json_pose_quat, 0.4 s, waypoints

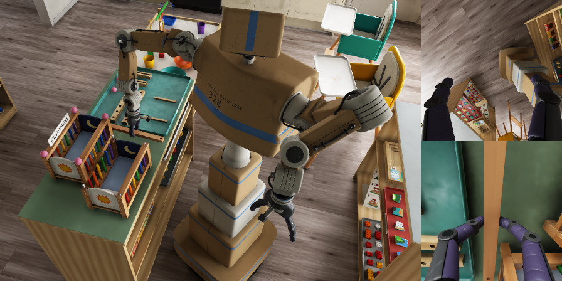R 177 -514 57, 4 -6 -100, 88 47 1, 17, tips 0 -18 146, 0 16 146. L 325 373 455, 0 0 -100, 0 -100 0, 126, tips 0 75 146, 0 -74 147. Base. Camera 861 561 1439, -50 -42 -76, -67 74 4
{"right": {"position": [0.177, -0.514, 0.057], "rotation": [0.033, 0.514, 0.857, -0.013], "gripper": 0.017, "thumb": [0.000, -0.018, 0.146], "index": [0.000, 0.016, 0.146]}, "left": {"position": [0.325, 0.373, 0.455], "rotation": [0.000, -1.000, 0.000, 0.001], "gripper": 0.126, "thumb": [0.000, 0.075, 0.146], "index": [0.000, -0.074, 0.147]}, "base": [0.000, 0.000, 0.000]}

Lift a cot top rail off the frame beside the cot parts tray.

{"right": {"position": [0.179, -0.513, 0.047], "rotation": [0.023, 0.514, 0.857, -0.008], "gripper": 0.003, "thumb": [0.000, 0.004, 0.136], "index": [0.000, -0.014, 0.130]}, "left": {"position": [0.324, 0.373, 0.455]}}
